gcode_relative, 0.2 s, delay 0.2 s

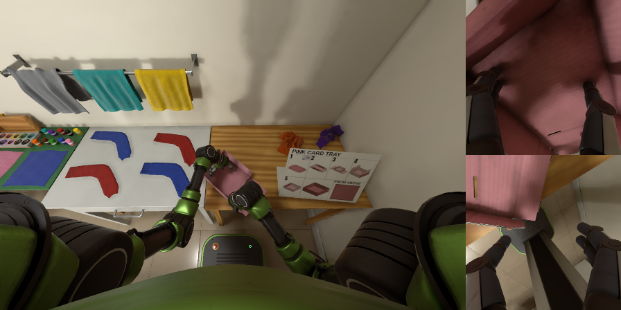R 274 -60 105, -12 -30 -95, -35 -88 32, 106, tips 0 -62 146, 12 60 147, -12 61 147. L 525 63 16, 1 1 -100, 18 -98 0, 126, tips 0 75 146, 12 -74 146, -12 -74 146. Base. Head 0 57. Camera 99 0 870, 54 0 -84, 0 -100 0

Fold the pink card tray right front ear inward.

T1 G91 G1 X0.4 Y-0.7 Z-15.8 A0.0 B0.0 C0.0 S106.1
T2 G91 G1 X0.0 Y0.0 Z0.0 A0.0 B0.0 C0.0 S117.3
